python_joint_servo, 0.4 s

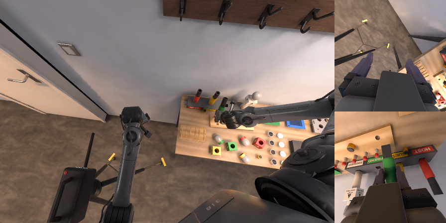R joints 5 78 -67 111 -4 -53 -55, 295 -473 142, 37 -34 -86, 67 74 0, 34. L joints 15 -4 -39 90 12 -100 27, 462 -11 241, 12 0 -99, 0 -100 0, 94. Torso joints 710. Base. Camera 207 -29 967, 31 -19 -93, -53 -85 0
right.servo_j([0.095, 1.353, -1.177, 1.938, -0.064, -0.920, -0.964])
right.gripper.move(0.034)
left.servo_j([0.267, -0.073, -0.675, 1.577, 0.214, -1.739, 0.465])
left.gripper.move(0.094)
torso.move(0.710)
base.move(0.000, 0.000, 0.000)

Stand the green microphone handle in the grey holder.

right.servo_j([0.048, 1.320, -1.310, 1.814, 0.563, -0.915, -1.354])
right.gripper.move(0.028)
left.servo_j([0.267, -0.073, -0.676, 1.577, 0.214, -1.739, 0.466])
